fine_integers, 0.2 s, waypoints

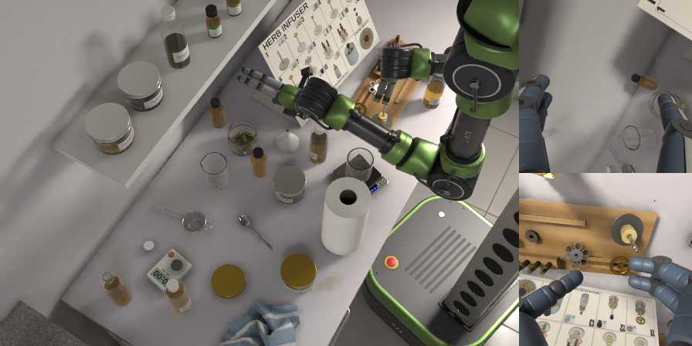R 410 -4 120, 11 0 -99, -45 89 -5, 49, tips 0 -34 130, 12 33 131, -12 33 132. L 550 335 305, 92 14 -36, -27 -43 -86, 126, tips 0 75 145, 12 -74 147, -12 -74 147. Base. Camera -200 951 1588, 39 -30 -87, -68 -74 -5
40979,-434,12036,-7087,29543,-435,4930,0,-3350,13036,1151,3308,13148,-1151,3273,13173,54986,33487,30459,-18640,10422,-11610,12610,0,7518,14543,1152,-7407,14654,-1151,-7407,14654,0,0,0

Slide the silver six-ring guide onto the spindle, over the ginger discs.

43612,-3016,9357,-4421,29199,330,4936,0,-3398,13032,1151,3318,13138,-1152,3302,13181,54966,33428,30493,-18674,10404,-11576,12610,0,7519,14543,1151,-7410,14652,-1152,-7410,14652,48,-55,0
